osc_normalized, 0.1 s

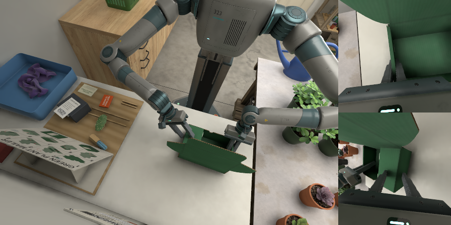R 550 -11 90, 3 60 -80, 1 -80 -60, 54. L 541 224 23, 41 1 -91, 2 -100 0, 9. Base. Camera 929 -10 875, -51 -14 -85, -35 94 5

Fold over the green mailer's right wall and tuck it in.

[-0.005, 0.014, -0.013, -0.095, -0.040, -0.025, 0.10, 0.000, 0.000, 0.000, 0.000, 0.000, 0.000, 1.00, 0.000, 0.000, 0.000]
